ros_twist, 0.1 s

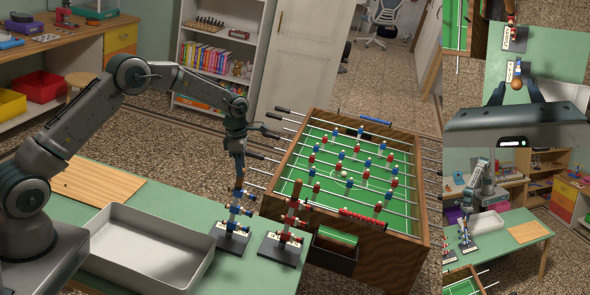R 533 -462 293, 3 -25 -97, -99 -11 -1, 46. Base. Camera -711 -593 1011, 87 14 -46, 24 -96 15

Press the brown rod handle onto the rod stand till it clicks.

twist: {linear: {x: 0.021, y: 0.142, z: 0.150}, angular: {x: 0.00, y: 0.00, z: 0.00}}
gripper: {position: 0.046}
cmd_vel: {linear: {x: 0.000, y: 0.000}, angular: {z: 0.00}}
